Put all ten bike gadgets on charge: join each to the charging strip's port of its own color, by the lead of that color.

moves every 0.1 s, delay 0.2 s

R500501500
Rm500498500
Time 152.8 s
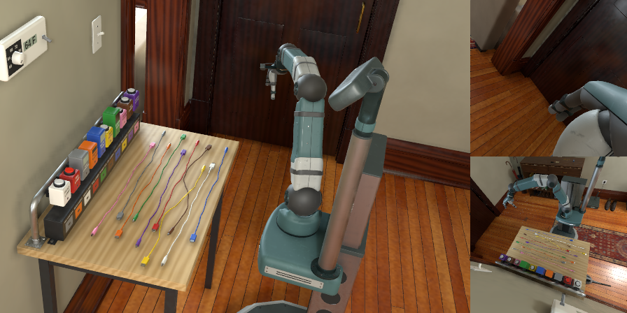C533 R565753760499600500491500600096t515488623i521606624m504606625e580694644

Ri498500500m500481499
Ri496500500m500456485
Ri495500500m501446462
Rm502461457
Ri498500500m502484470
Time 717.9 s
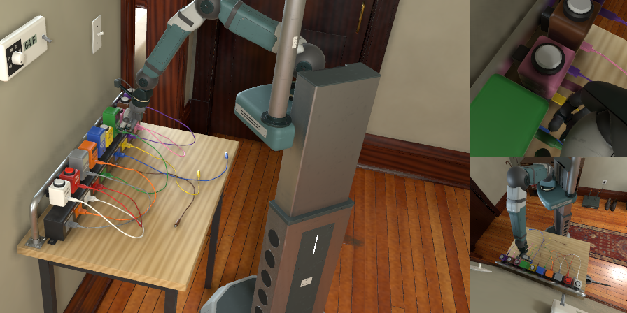C533 R429772680458575449516562577014t517526607i517567608m507543571e500642668

Rm500500501
R504498495
R509494494
R518489491
R530484487
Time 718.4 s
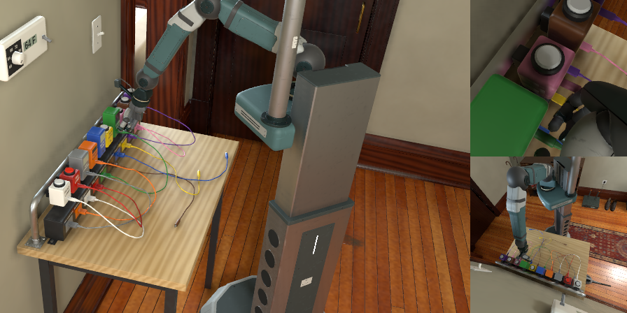C533 R430772680458575449516562577014t517526607i517568608m506543574e500641668

R539480485i500499500
R547479483501501499500
R552482484502499500500
R556486486504494501500
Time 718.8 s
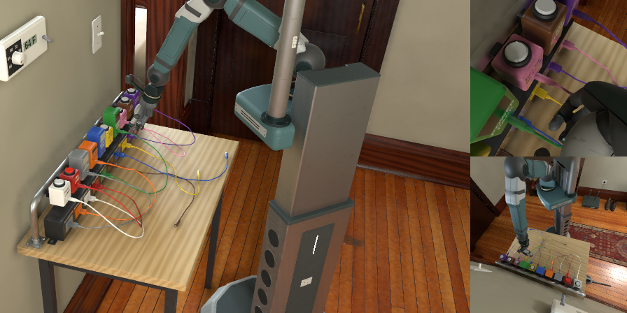C533 R441765679457575449516562577015t518526607i517568608m506543574e505631668

R554495491508485502500
R546506498512477503500
R538515504515472503500
R533518506517470503500
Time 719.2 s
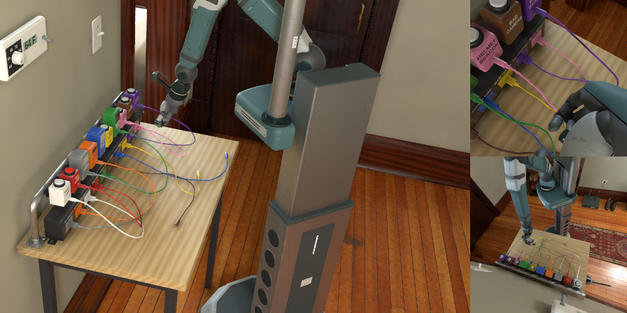C533 R463759676460576448507559581014t518526607i517568608m506543574e514620668

R532519506519470503500
R532518506520471502500
R532518505521472501500
R532518505522473499500
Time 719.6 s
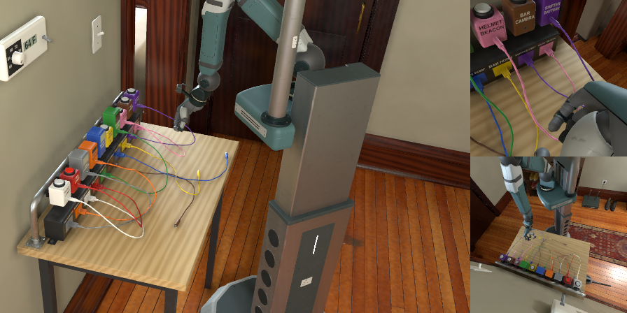C533 R479766682476585453468539587014t518526607i517568608m506543574e514623675

R533518504522474498500
R533518504523474497500
R534518504524475496500
R534518504525476495500
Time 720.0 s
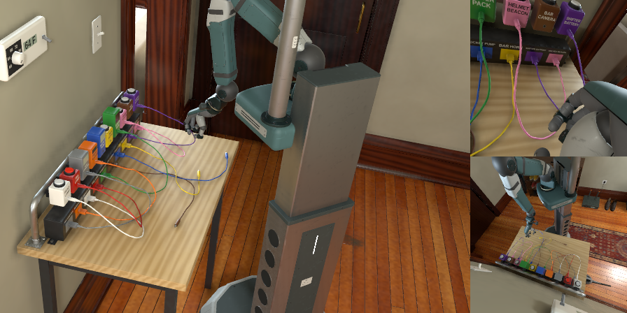C533 R494773688490596474436514575014t518526607i517568608m506543574e512632684

R534517503525477494500
R535517503526478493500
R535518503527479492500
R536519504528480490500
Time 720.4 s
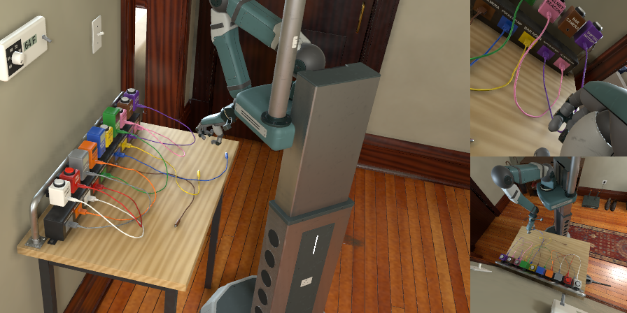C533 R507780693498600502416498554014t518526607i517568608m506543574e510647694

R534517504526483489500
R531515503524485489500
R524512501519489491500
R516509500513493494500
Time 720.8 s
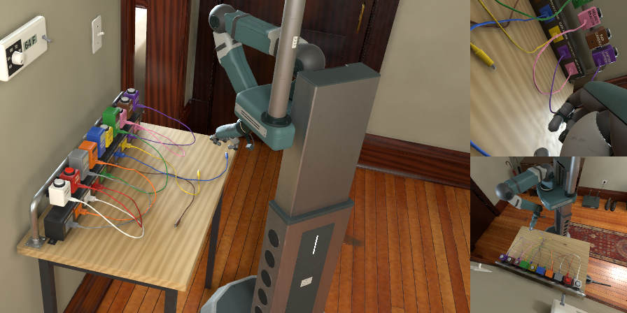C533 R524787698504590543402494521014t518526607i517568608m506543574e512669705

R508505499508497496500
R503503498
hold
R499501496500500500500
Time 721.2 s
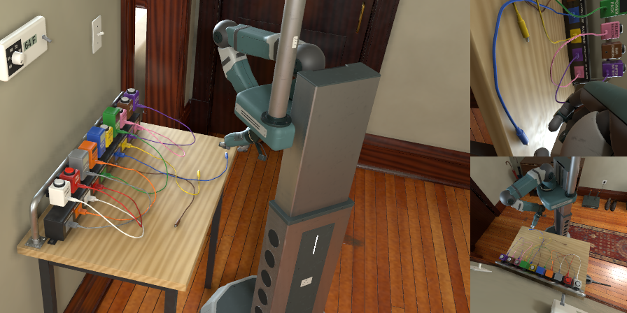C533 R532790701505579561400500509014t518526607i517568608m506543574e516682709

hold
R497503499t499501499i500498499
R494506503499501500500t500504499i501496499m500500499
R490510509498503500500t500502500i500498500m500500501
R485516516497504501500t500504499i500497499m500500498
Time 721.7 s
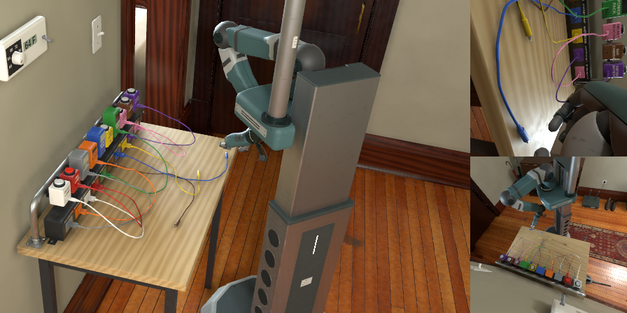C533 R532790701505578562400500509014t517527606i517567608m506543574e516682709

R485520517t500499501i500501501m500500501
R490523510498502500500
R495521503
R497516499t500499500
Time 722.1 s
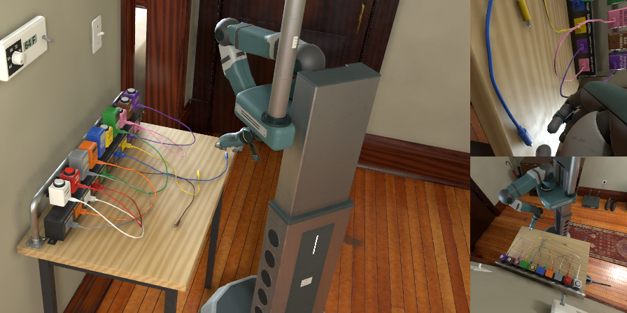C533 R527796707507580559401500513009t517530606i518564607m506543573e517680710

R498512497
R499509496
R499506496
hold
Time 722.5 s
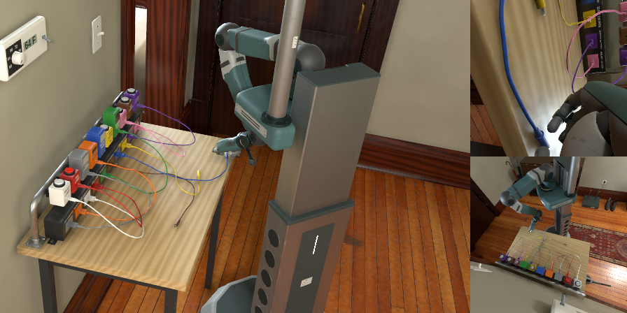C533 R526803709508581558401500514011t517528607i518566608m506543574e518684710

hold
Rt500505500i500495500
hold
Ri500495500
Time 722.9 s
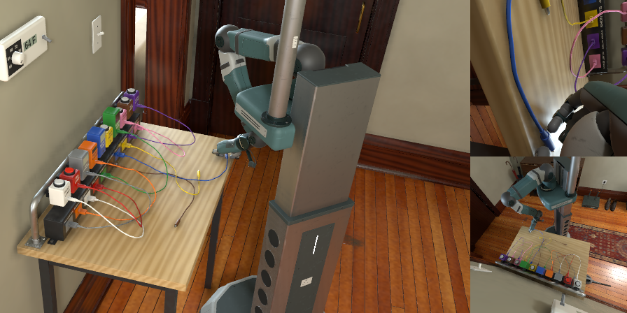C533 R526804709508581558401500514011t517528606i518566608m506543574e518686710

Ri500496500
Rt500501500
Rt500502500i500498500
Rt501502498i501495498m500500499
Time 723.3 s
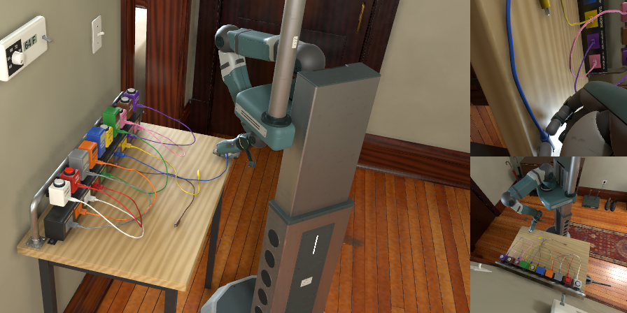C533 R526804709508581558401500514004t517533607i518560608m506543574e518686710

Rt502510494i503488494m500500497
Rt502512493i503487493
Rt501507496i501492496m500500497
Rt500504499i497496499m500500497
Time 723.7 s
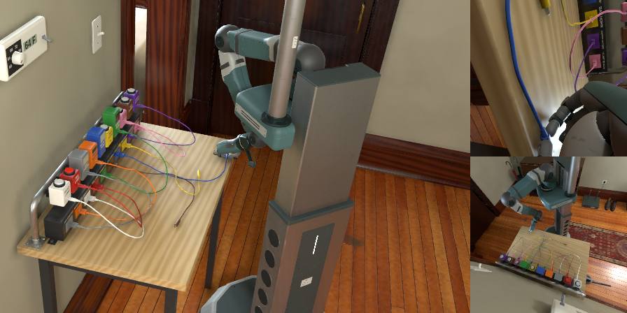C533 R526804709508581558401500514000t518535605i519557607m506543573e518686710

R500504497498502500500t500503499i495497499m500500497
R499502499496504501500t501502499i498498500m500500497
R499502499491508502500t501501499i500499500m500500497
R499502498487512503500
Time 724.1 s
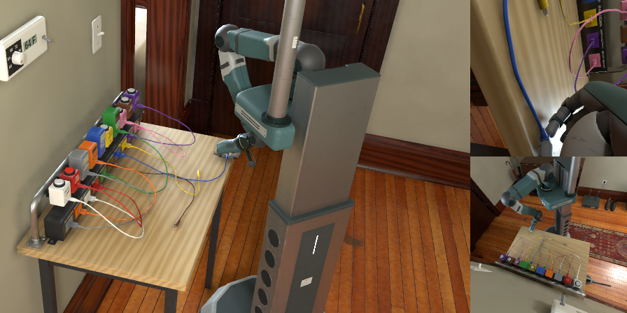C533 R526804708509582556401500516000t517535606i519557607m507543569e518685710

R499502498486514504500t501500500i499500500m500501499
R499502498487514504500i499500500m500501501
R500502498490512503500t500499500m500500503
R500502498494508503500m500500503
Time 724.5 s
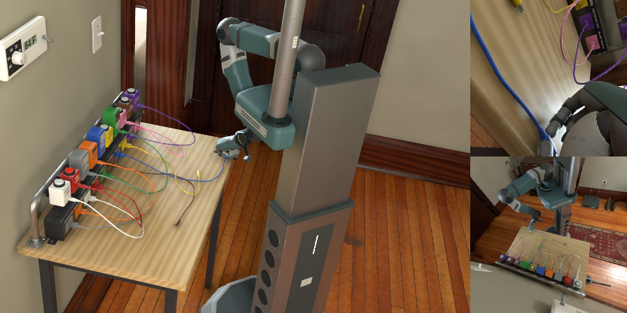C533 R526805708513591540405500531001t518535606i519557607m507544566e519680712

R499502497497504501500m500500503
R499502497
Rt500502499i500499500
Rm500500499
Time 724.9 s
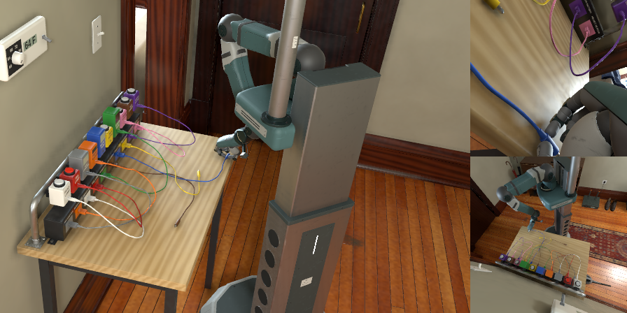C533 R526805708514594531409500540002t518534606i519557607m507544569e520677713

Rt500503499i500498499m500500498
Rt501506498i501495498m500500497
Rt501509496i502491496m500500497
Rm500500497
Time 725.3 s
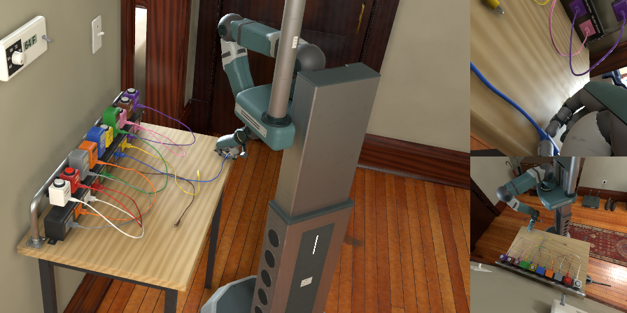C533 R526805708514594530409500541001t518535605i519557607m507544569e520676713

Rt501510495i502490495m500500497
hold
R499502497m500501498
R498496496500499499500
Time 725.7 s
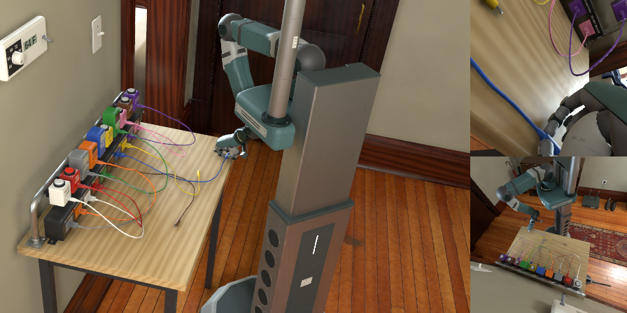C533 R526805708514594530409500541000t518536605i520556607m507544565e520676713

R495489494501496499500
R485478489502489496500t501508497i499492496m500500499
R475471483502482493500t501504499i499495498
R468467476502478492500t501503499i499496498
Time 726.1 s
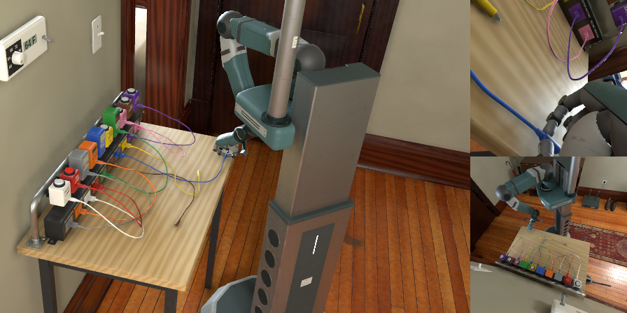C533 R525801707514594531407501537000t518536605i521556608m507545563e519674712

R466467471502476492500
R466470465503474492500t501505498i501495497
R466474460504472492500t500506497i501494496
R466479455504472492500t500505498i501495497
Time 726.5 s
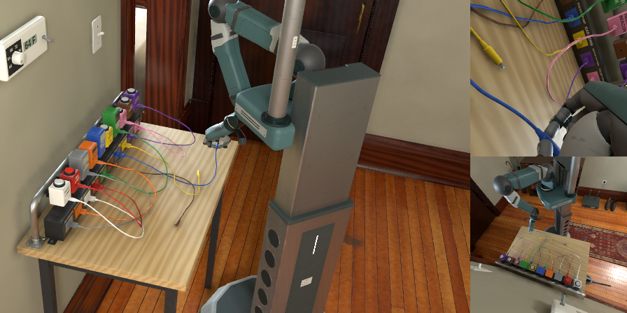C533 R514788699513591539401511506000t518535606i519556608m507545563e510656699

R467482452504473493500t500506497i501494496
R467483450504473494500t501507497i502493496
R467483449504473494500t501508496i502492495
R465483449505474494500t501509495i502491494
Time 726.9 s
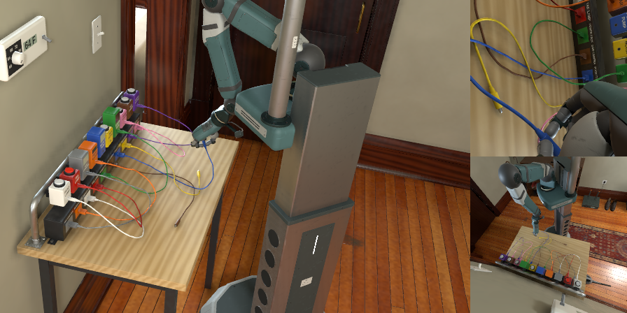C533 R501778684504588548408522468000t518535606i519556608m507545563e504641679

R462485451505475494500t501510495i501490494
R460487453505477495500
R457489455505479495500
R456490458505481495500
